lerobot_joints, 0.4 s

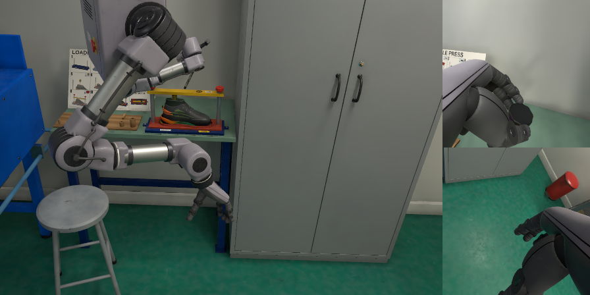R joints -50 6 130 0 -60 0, 143 -299 883, -28 -9 -96, 96 6 -29, 96, tips 15 -12 123, 26 105 124, 5 106 125, -16 106 122, -40 102 103. L joints -3 17 110 -36 -91 111, 431 493 1062, 49 26 -83, 25 -96 -15, 30, tips 14 -25 124, 23 -70 125, 5 -69 125, -12 -43 56, -28 -40 51. Torso joints 599. Base. Camera -258 -1154 1691, 39 76 -51, 90 -43 4
{"right_j1.pos": -50.3, "right_j2.pos": 6.0, "right_j3.pos": 130.3, "right_j4.pos": -0.1, "right_j5.pos": -59.6, "right_j6.pos": 0.0, "right_grip.pos": 100, "right_thumb_x.pos": 15.0, "right_thumb_y.pos": -12.1, "right_thumb_z.pos": 123.1, "right_index_x.pos": 25.9, "right_index_y.pos": 105.4, "right_index_z.pos": 124.4, "right_middle_x.pos": 5.0, "right_middle_y.pos": 106.3, "right_middle_z.pos": 125.3, "right_ring_x.pos": -16.1, "right_ring_y.pos": 106.2, "right_ring_z.pos": 121.7, "right_little_x.pos": -39.7, "right_little_y.pos": 102.0, "right_little_z.pos": 103.2, "left_j1.pos": -2.6, "left_j2.pos": 17.3, "left_j3.pos": 110.0, "left_j4.pos": -35.6, "left_j5.pos": -90.5, "left_j6.pos": 110.7, "left_grip.pos": 31, "left_thumb_x.pos": 14.4, "left_thumb_y.pos": -24.9, "left_thumb_z.pos": 123.9, "left_index_x.pos": 22.6, "left_index_y.pos": -70.3, "left_index_z.pos": 125.1, "left_middle_x.pos": 5.0, "left_middle_y.pos": -69.1, "left_middle_z.pos": 125.1, "left_ring_x.pos": -11.7, "left_ring_y.pos": -42.5, "left_ring_z.pos": 55.7, "left_little_x.pos": -27.7, "left_little_y.pos": -39.8, "left_little_z.pos": 50.6, "t1.pos": 599.4, "forward.pos": 0.0, "left.pos": 0.0, "turn_left.pos": 0.0}

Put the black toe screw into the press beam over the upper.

{"right_j1.pos": -50.3, "right_j2.pos": 6.0, "right_j3.pos": 130.3, "right_j4.pos": 0.0, "right_j5.pos": -59.6, "right_j6.pos": -0.1, "right_grip.pos": 100, "right_thumb_x.pos": 15.0, "right_thumb_y.pos": -12.0, "right_thumb_z.pos": 123.1, "right_index_x.pos": 25.9, "right_index_y.pos": 105.4, "right_index_z.pos": 124.4, "right_middle_x.pos": 5.0, "right_middle_y.pos": 106.3, "right_middle_z.pos": 125.3, "right_ring_x.pos": -16.1, "right_ring_y.pos": 106.2, "right_ring_z.pos": 121.8, "right_little_x.pos": -39.7, "right_little_y.pos": 102.0, "right_little_z.pos": 103.2, "left_j1.pos": -6.7, "left_j2.pos": 6.3, "left_j3.pos": 118.3, "left_j4.pos": -48.7, "left_j5.pos": -81.8, "left_j6.pos": 120.0, "left_grip.pos": 15, "left_thumb_x.pos": 17.9, "left_thumb_y.pos": -52.0, "left_thumb_z.pos": 115.0, "left_index_x.pos": 21.6, "left_index_y.pos": -55.4, "left_index_z.pos": 121.1, "left_middle_x.pos": 5.0, "left_middle_y.pos": -56.3, "left_middle_z.pos": 120.3, "left_ring_x.pos": -11.6, "left_ring_y.pos": -42.1, "left_ring_z.pos": 55.6, "left_little_x.pos": -27.5, "left_little_y.pos": -39.9, "left_little_z.pos": 50.5, "t1.pos": 599.4, "forward.pos": 0.1, "left.pos": 0.0, "turn_left.pos": 0.0}
